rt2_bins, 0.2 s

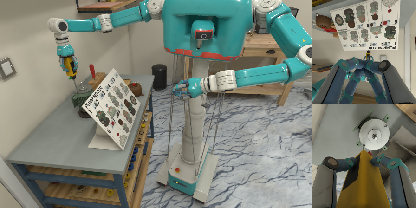R 460 -588 1148, 1 -1 -100, -16 99 -1, 35, tips 0 -25 122, 24 0 122, 0 24 122, -25 0 122. L 417 6 1125, 0 -91 -42, 71 30 -63, 1, tips 0 7 123, 8 0 122, 0 -7 123, -8 0 122. Base. Camera 1059 257 1528, -73 -40 -56, -46 89 -3

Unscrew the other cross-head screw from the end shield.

0 128 128 128 128 128 128 213 128 128 128 128 128 128 128 128 128 128 128 128 128 128 128 128 128 128 255 128 128 128 128 128 128 128 128 128 128 128 128 128 128 128
